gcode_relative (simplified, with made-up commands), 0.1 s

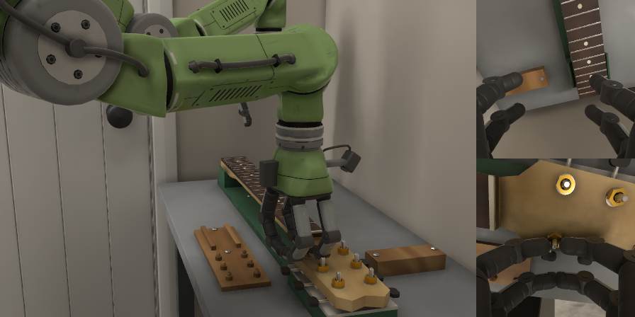R 389 -48 914, -1 0 -100, 22 -98 0, 7, tips 19 -12 131, 18 11 131, -18 6 129, -18 -6 129. L 482 413 1015, 0 0 -100, -97 26 0, 66, tips 19 41 146, 18 -41 146, -18 -41 146, -18 41 146. Base. Camera 159 -706 1222, 22 94 -24, 97 -23 0

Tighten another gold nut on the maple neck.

T1 G91 G1 X-0.1 Y0.7 Z0.0 A0.0 B0.0 C-1.6 S0.0
T2 G91 G1 X0.0 Y0.0 Z0.0 A0.0 B0.0 C0.0 S66.5
